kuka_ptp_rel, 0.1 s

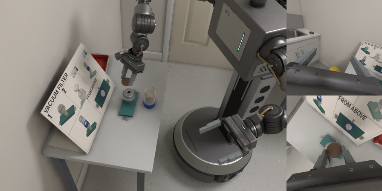R joints 104 11 -108 93 -64 -5 -29, 604 -50 160, 33 13 -93, 36 -93 0, 46. L joints -7 69 43 142 -61 -35 -72, 486 476 364, 98 2 -18, 1 -100 -7, 110. Torso joints 714. Base. Camera 846 814 1133, -22 -60 -77, -94 33 2

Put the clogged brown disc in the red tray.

R: PTP_REL {A1 0.05, A2 2.20, A3 -0.23, A4 0.35, A5 -0.41, A6 -0.16, A7 0.35}
R: GRIP(35.7)
L: PTP_REL {A1 -0.01, A2 -0.06, A3 0.03, A4 -0.01, A5 -0.01, A6 0.02, A7 -0.06}
